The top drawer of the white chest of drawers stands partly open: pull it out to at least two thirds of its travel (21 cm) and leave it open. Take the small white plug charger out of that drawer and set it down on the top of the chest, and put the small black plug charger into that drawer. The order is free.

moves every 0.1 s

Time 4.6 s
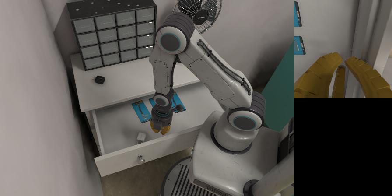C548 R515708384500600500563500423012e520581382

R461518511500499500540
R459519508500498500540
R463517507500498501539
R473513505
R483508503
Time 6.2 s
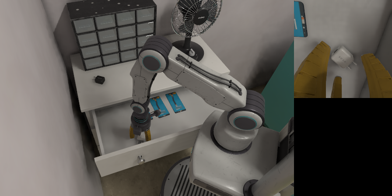C548 R495725387500600500569500428069e508599383

R501518500500499500460
R501514500500500501460
R501507500500500501460
R500502501500500500460
R500500501500500500465
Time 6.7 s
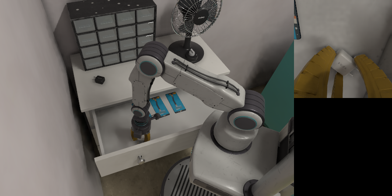C548 R495731387500600500570500428043e506605383

hold
hold
hold
hold
hold
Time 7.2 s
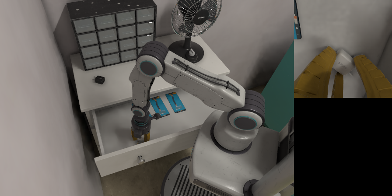C548 R495731387500600500570500428041e506605383

R501487500
R501472500500499500500
R500457501500498500500
R500449501500498500500
R500445500500498499500
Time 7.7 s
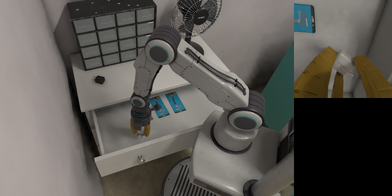C548 R495712387499600500571501430041e513590381

R500446501500497499500
R498447506
R495449513500498500500
R488457525500497500500
R482469536500497499500
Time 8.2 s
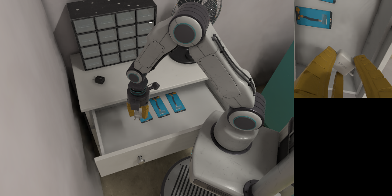C548 R491686395500600500575501434041e528572378

R478483545499497499500
R476494549500497500500
R475499550500496501500
R475500550500496501500
R476500550500497500500
